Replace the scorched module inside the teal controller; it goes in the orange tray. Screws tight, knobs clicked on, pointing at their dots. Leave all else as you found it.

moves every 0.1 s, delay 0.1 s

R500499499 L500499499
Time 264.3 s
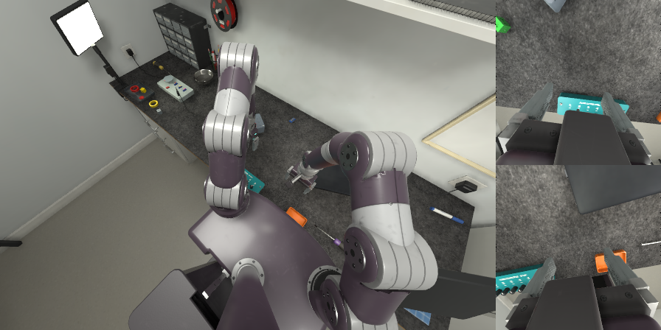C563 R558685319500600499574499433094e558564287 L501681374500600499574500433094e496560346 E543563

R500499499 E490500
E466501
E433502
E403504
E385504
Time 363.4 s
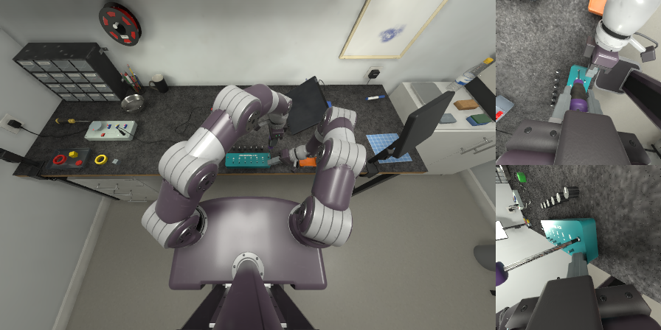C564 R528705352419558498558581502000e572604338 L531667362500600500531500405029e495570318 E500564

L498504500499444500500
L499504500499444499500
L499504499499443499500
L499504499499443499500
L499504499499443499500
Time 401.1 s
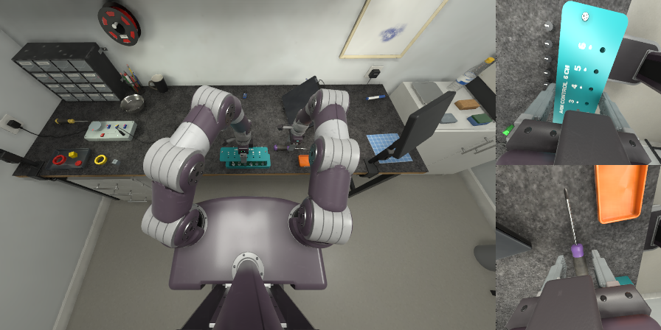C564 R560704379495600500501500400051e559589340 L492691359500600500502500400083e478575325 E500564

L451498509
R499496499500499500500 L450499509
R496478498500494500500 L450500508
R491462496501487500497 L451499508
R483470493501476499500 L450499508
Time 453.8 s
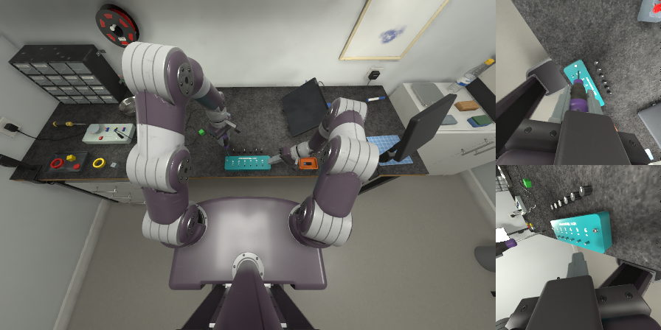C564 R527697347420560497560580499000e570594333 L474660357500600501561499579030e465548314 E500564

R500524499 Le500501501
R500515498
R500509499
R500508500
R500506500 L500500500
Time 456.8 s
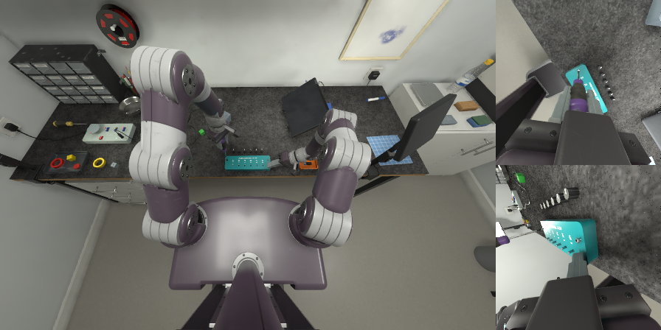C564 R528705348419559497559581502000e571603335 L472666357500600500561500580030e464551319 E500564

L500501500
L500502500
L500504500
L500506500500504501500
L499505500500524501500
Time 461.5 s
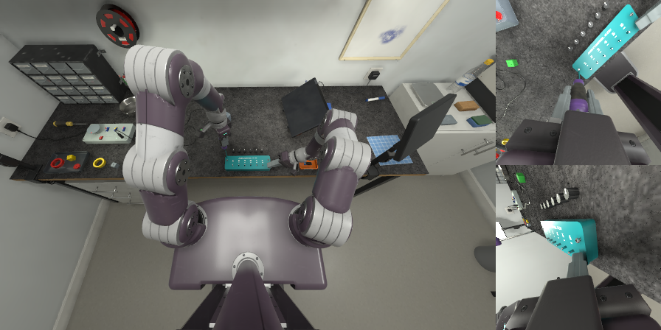C564 R528705348419559497559581502000e571603335 L473661357500600500555500416030e464549316 E500564

L498512499
L499509499
L500506499
L500503500
L500501500
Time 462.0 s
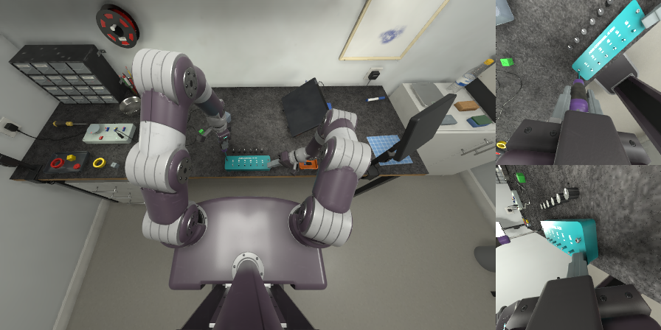C564 R528705348419559497559581502000e571603335 L473667357500600500556500417030e465552319 E500564

L500502500
L500504500
L500506500500503500500
L500506500500521500500
L500506500500541500500
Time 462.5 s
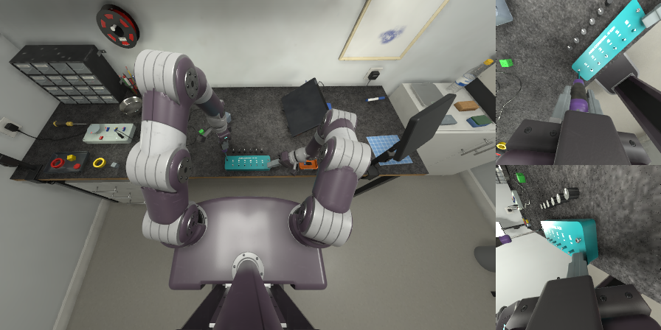C564 R528705348419559498559581502000e571603336 L473667357500600500550500414030e465552320 E500564

L499506499500549500500
L499506499501550500500
L500505499500551501500
L500506499500552501500
L500506499500552500500
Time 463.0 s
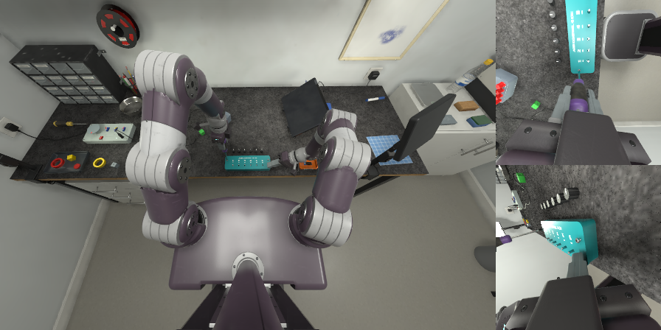C564 R528705348419559498559581502000e571603336 L473668357500600500461500408030e465553320 E500564

L499505499500551500500
L499505499500551501500
L499506499500548501500
L499505499500529501500
L499505499500510501500
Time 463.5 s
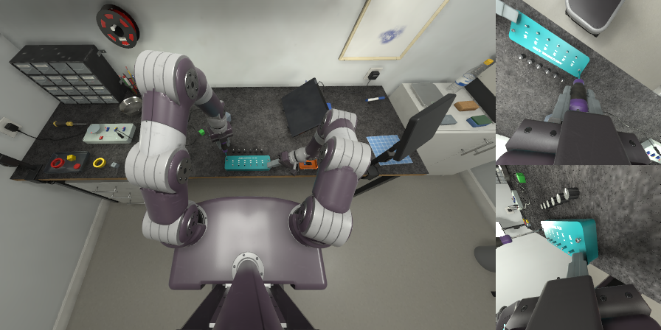C564 R528705348419559498559581502000e571603336 L473668357500600500403500475030e465552319 E500564

hold
hold
L499493500500486500500
L499483500500470500500
L499483500499459500500
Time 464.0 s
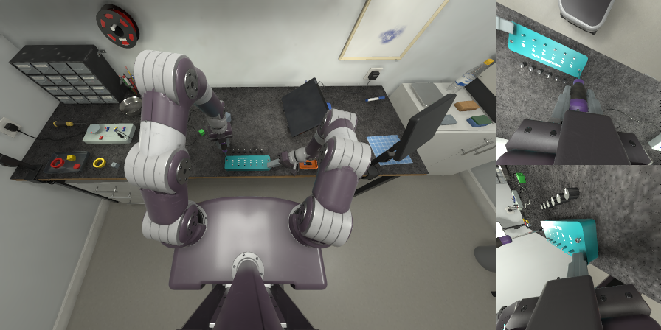C564 R528705348419559497559581502000e571603335 L473665357500600501407501464030e464550317 E500564

L500490500499453500500
L501495501500451500500
L501496501500450500500
L500497501500450500500
L500497500500450500500
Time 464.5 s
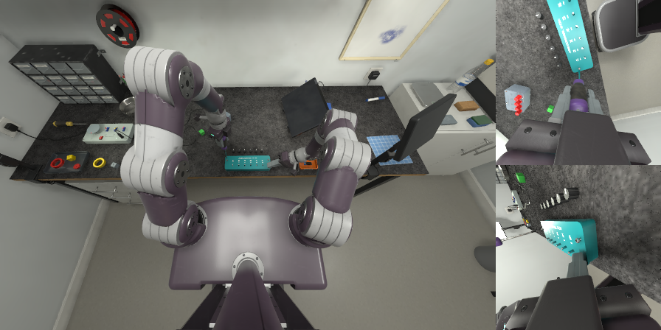C564 R528705348419559497559581502000e571603335 L473661357500600500472500404030e464549315 E500564

L500498500500450499500
L500498501500450499500
L500498501500450500500
L501498501500450500500
L501499501500450499500
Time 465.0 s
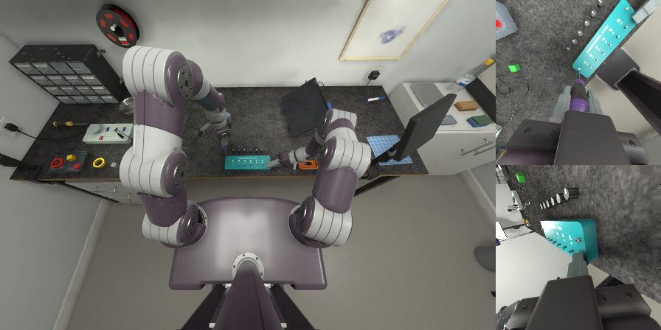C564 R528705348419559497559581502000e571603335 L473660357499600500563501423030e464548315 E500564

L500499500500450499500
L500499500500450499500
L500499500500450500500
L500499500499450500500
L500499500500452499500
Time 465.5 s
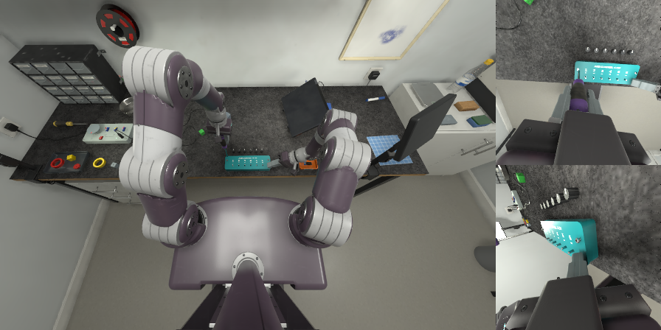C564 R528705348419559497559581502000e571603335 L473660358500600500600500509030e464548315 E500564

L500502501500460499500
L500504500500470500500
L500503500500483500500
L501501500500494500500
hold
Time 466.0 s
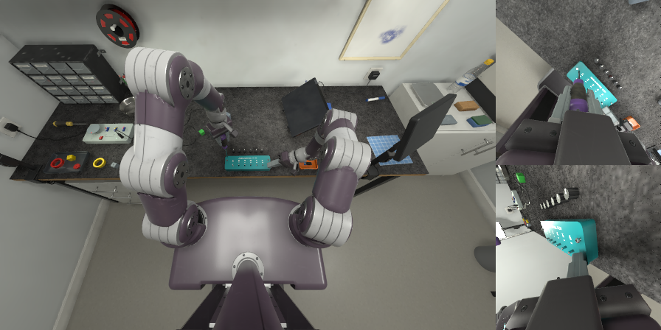C564 R528705348419559497559581502000e571603335 L474661358500600500579500561030e464549315 E500564

hold
hold
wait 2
L503502492
L506505485
L505504489
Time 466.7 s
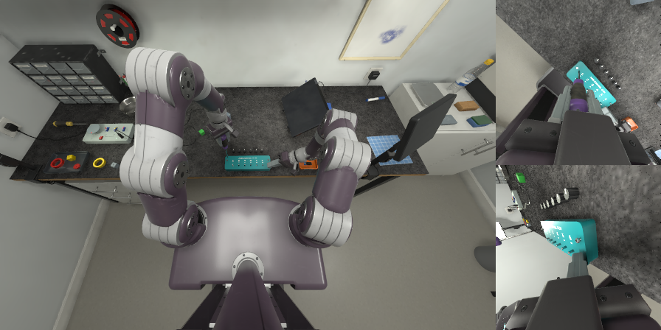C564 R528705348419559497559581502000e571603335 L475662355500600500579500561030e465549314 E500564

L502501496
hold
hold
hold
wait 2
L492504506
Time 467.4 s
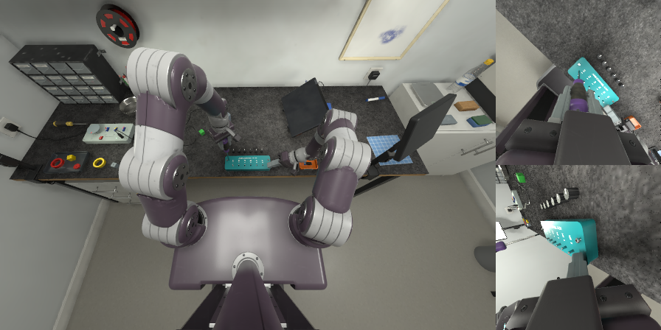C564 R528705348419559497559581502000e571603335 L476662354500600500579500561030e466549314 E500564

L486507512
L490508509
L496507503
L500505500
L501503500
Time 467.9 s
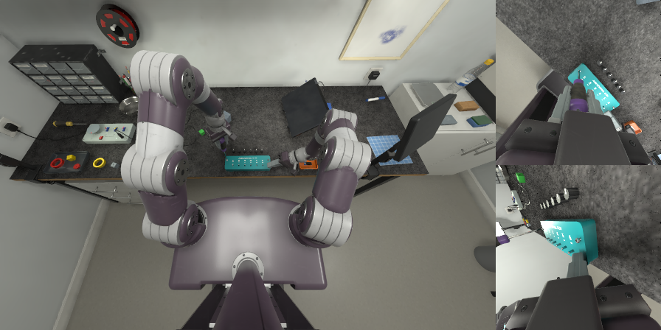C564 R528705348419559497559581502000e571603335 L472667357500600500579500561030e464552318 E500564

L500502500
L500502500
L500505500
L500508500500504500500
L500508500500522500500
L499508500500542500500
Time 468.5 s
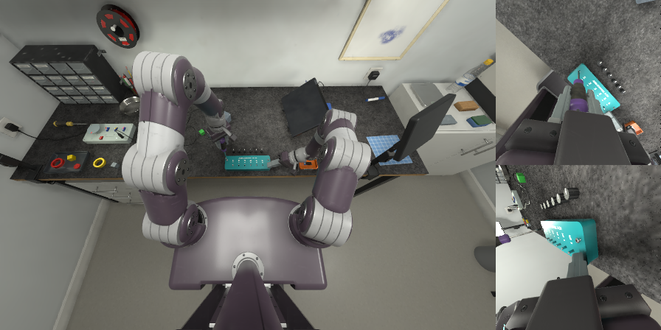C564 R528705349419559498559581502000e571603336 L472667358500600500583500556030e464553319 E500564

L499508500500551500500
L499508500500552501500
L499508500499553502500
L499508499499553502500
L499508499500553501500
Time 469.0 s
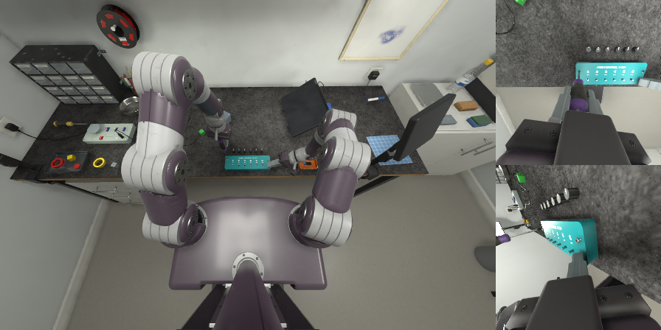C564 R528705348419559498559581502000e571603336 L472667358501600500593499463030e464553319 E500564

L499508499500552501500
L499508499500553502500
L499508499500553502500
L499508499500552502500
L499508499500552502500
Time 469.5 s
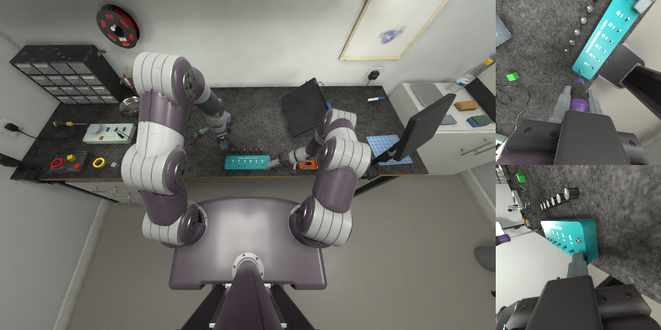C564 R528705348419559498559581502000e571603336 L472667358501600500519500402030e464553319 E500564

L499508499500552502500
L499508498500553502500
L498508498500553502500
L498508498500553502500
L498508499500553502500
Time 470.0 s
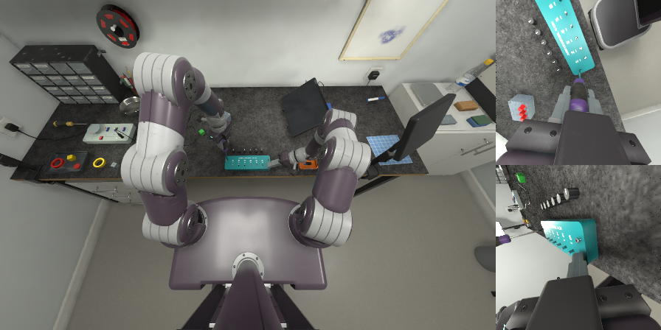C564 R528705348419559498559581502000e571603336 L473667358501600500427501431030e464553319 E500564

L498508498500549502500
L498508498500530502500
hold
hold
hold
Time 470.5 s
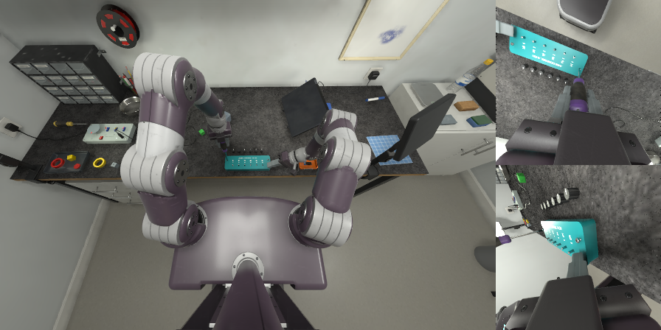C564 R528705348419559498559581502000e571603336 L473667358501600501402501481030e464553319 E500564

L498496499499486501500
L498486498499470501500
L500485499500459500500
L501491499500453500500
L501495499499451500500
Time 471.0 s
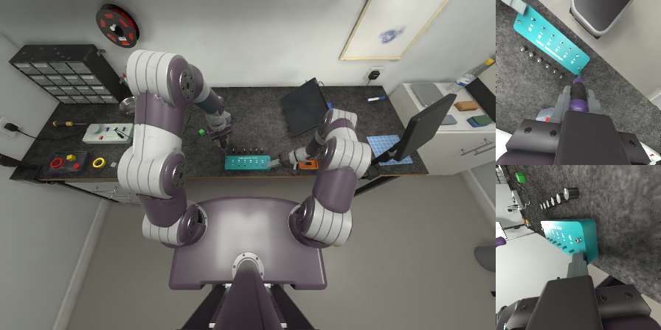C564 R528705348419559497559581502000e571603335 L473663357500600501423501436030e464550315 E500564

L501496499499451500500
L501497499500450500500
L501498499500450500500
L501498499500451500500
L501498499500451500500
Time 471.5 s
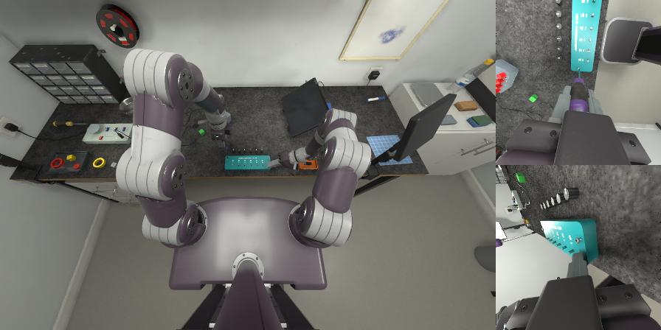C564 R528705348419559497559581502000e571603335 L473661356500600500508500400030e464549314 E500564

L501498499500450499500
L501498499500450499500
L500499498500450500500
L500499498500450500500
L501499499500450499500
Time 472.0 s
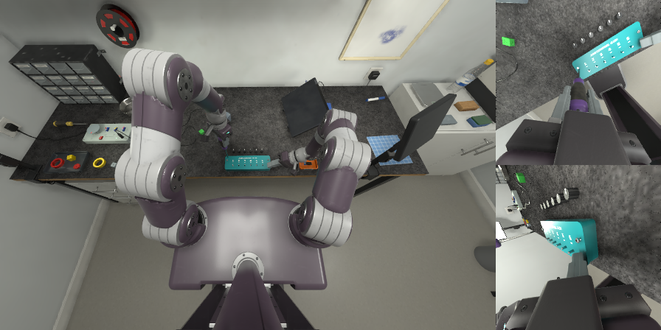C564 R528705348419559497559581502000e571603335 L473660355499600500587501450030e464548313 E500564

L501499499500450499500
L501499499500450499500
L501498499500450500500
L501498499500450500500
L501499499500450499500
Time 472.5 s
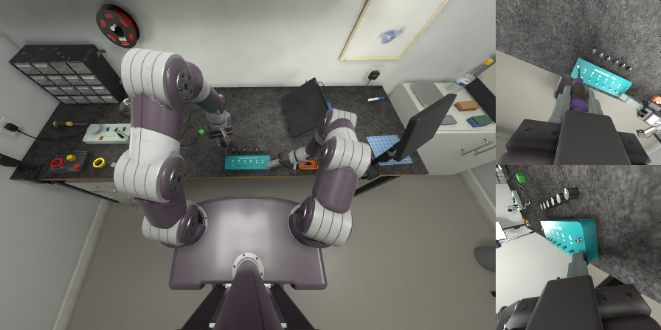C564 R528705348419559497559581502000e571603335 L474660355500600500590500543030e465548312 E500564

L501499499500450499500
L501499499500450500500
L501500499500450500500
L501500499500451499500
L500502499500459499500
